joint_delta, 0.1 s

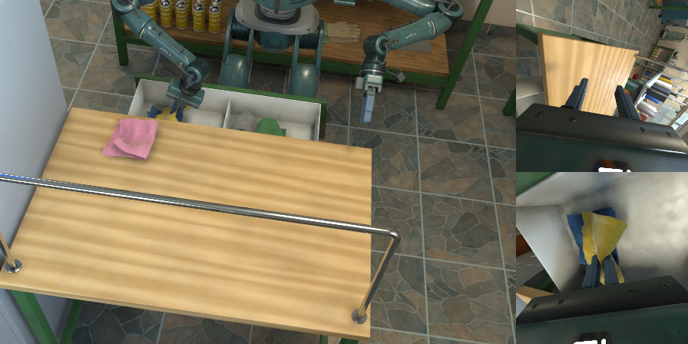R joints 73 51 -102 111 61 -91 66, 387 -287 747, 0 -37 -93, 0 93 -37, 8. L joints 66 74 -67 127 44 -64 -31, 509 300 957, 76 -1 -65, 65 -1 76, 49. Torso joints 335. Base. Camera 1728 38 2210, -61 -1 -79, -11 99 7

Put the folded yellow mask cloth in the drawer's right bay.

R491480501492496499514497 B500500500
